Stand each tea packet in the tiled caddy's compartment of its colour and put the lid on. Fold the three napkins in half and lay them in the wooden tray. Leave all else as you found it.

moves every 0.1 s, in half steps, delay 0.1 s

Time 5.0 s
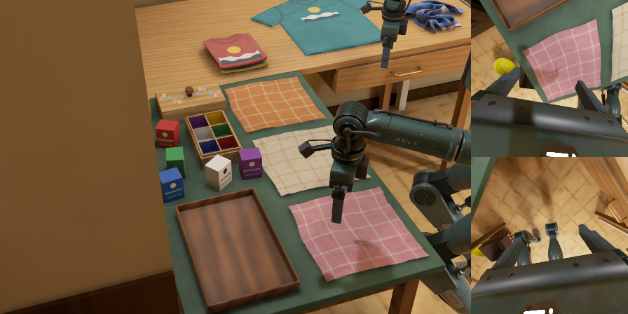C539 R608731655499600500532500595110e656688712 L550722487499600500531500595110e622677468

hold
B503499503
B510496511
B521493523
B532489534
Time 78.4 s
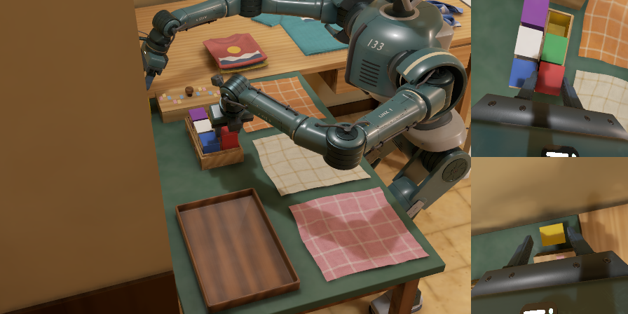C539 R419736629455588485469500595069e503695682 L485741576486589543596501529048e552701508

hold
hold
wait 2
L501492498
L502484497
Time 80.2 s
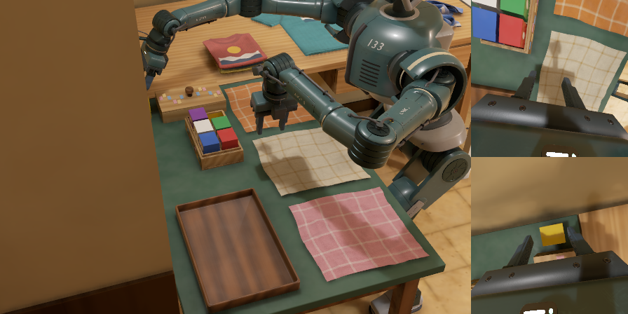C539 R419736629455588485469500595069e503695682 L516732566492598519596502530049e565690496

L547502485489500495500
L538502488490498496500
L526500492495500497500
L517500496497500498500
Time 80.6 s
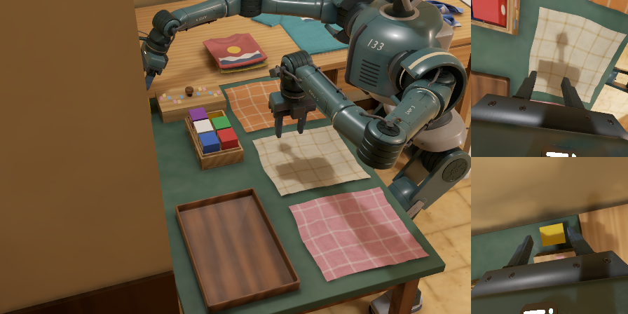C539 R419736629455588485469500595069e503695682 L528733562495599509595502530049e569689494

L508500498
L501500498498500499500
hold
hold
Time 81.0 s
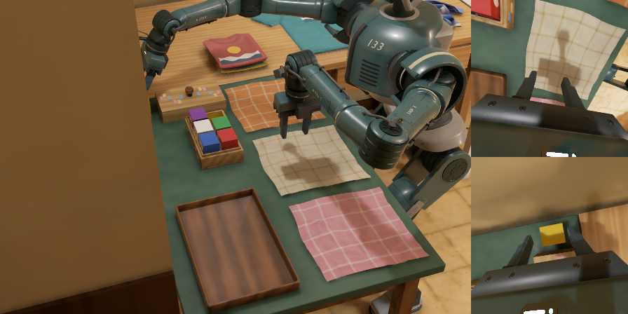C539 R419736629455588485469500595069e503695682 L529733562496600508595501530049e569688494

R500504500
R500510500
R499518502
R498524503501500498500
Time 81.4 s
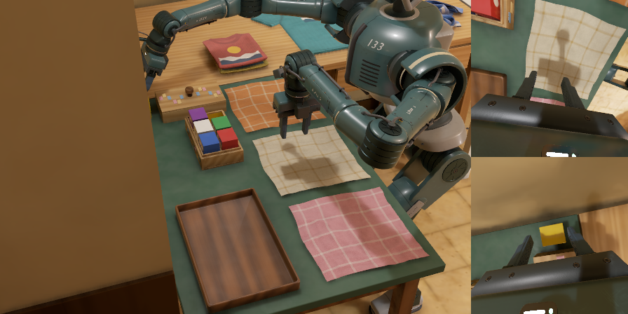C539 R419738629455588485469500595069e503696682 L529733562496600508595501530049e569688494

R498528503
R500530500499502497500
R499528502
R499524502
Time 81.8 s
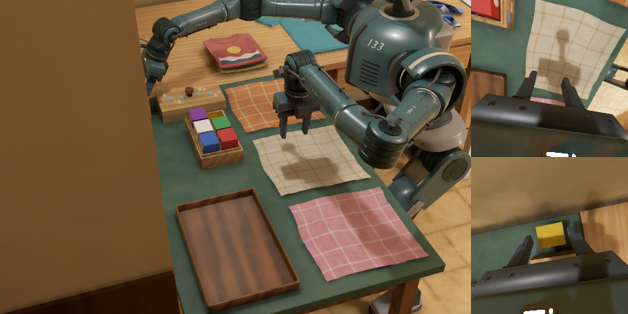C539 R419744629456589486470500595069e503699681 L529733562496600508595501530049e569688494

R499516502
R500510500
hold
hold
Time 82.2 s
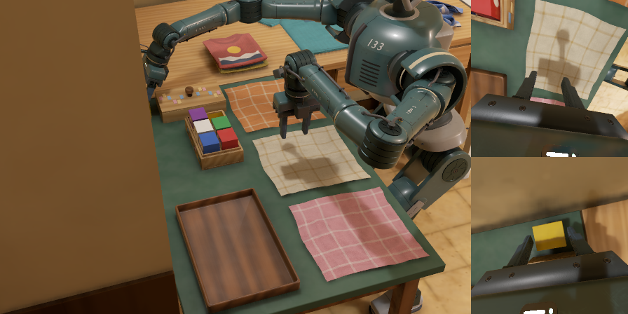C539 R419747629456589486470500595069e503700681 L529733562496600508595501530049e569688494

R500500500500500500497
R500500500500500500496
hold
R500500500500500500497
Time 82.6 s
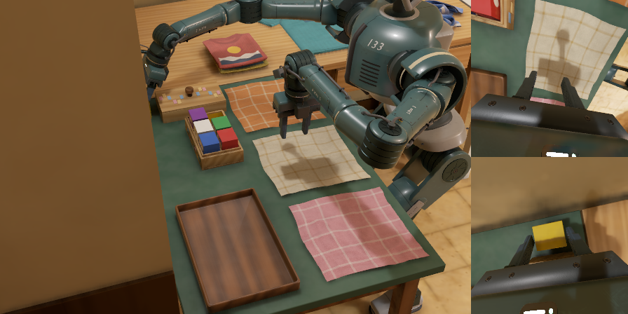C539 R419747629456589486470500595065e503700681 L529733562496600508595501530049e569688494

hold
R500500500500500500497
hold
R500500500500500500497
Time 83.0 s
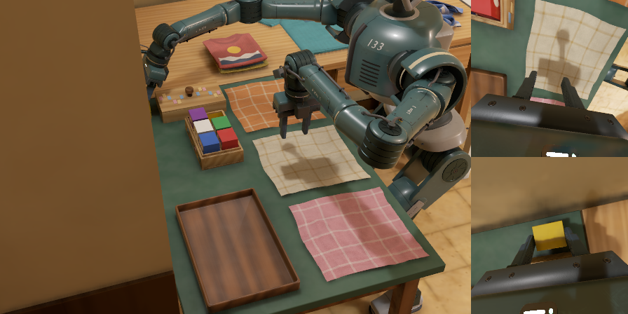C539 R419747629456589486470500595059e503700681 L529733562496600508595501530049e569688494

hold
R500500500500500500497
hold
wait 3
R500492500
